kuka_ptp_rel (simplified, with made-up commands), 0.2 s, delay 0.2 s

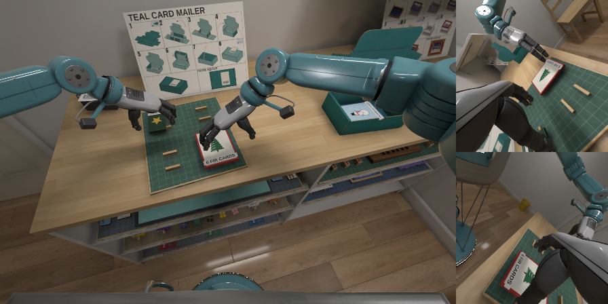R joints 92 19 -98 75 120 -57 -61, 492 -3 106, -1 0 -100, -26 97 0, 96, tips 15 -20 119, 21 113 120, 4 114 121. L joints 87 53 -90 93 99 -45 -44, 553 212 114, 19 5 -98, -29 96 -1, 81, tips 15 2 125, 21 -95 125, 4 -95 125. Torso joints 294. Base. Head 0 54. Camera 147 0 539, 58 0 -81, 0 -100 0

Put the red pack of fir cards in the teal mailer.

R: PTP_REL {A1 -0.98, A2 -3.08, A3 0.66, A4 -5.29, A5 0.09, A6 -1.16, A7 -2.01}
L: PTP_REL {A1 -2.15, A2 -5.34, A3 3.04, A4 -12.84, A5 4.16, A6 -2.99, A7 -10.08}
L: GRIP(69.8)
L: SET_thumb({thumb_x 0.0, thumb_y -4.1, thumb_z -0.2})
L: SET_index({index_x 0.0, index_y 2.3, index_z -0.1})
L: SET_middle({middle_x 0.0, middle_y 1.5, middle_z 0.0})
SET_base({forward -0.1, left 0.3, turn_left 0.00})
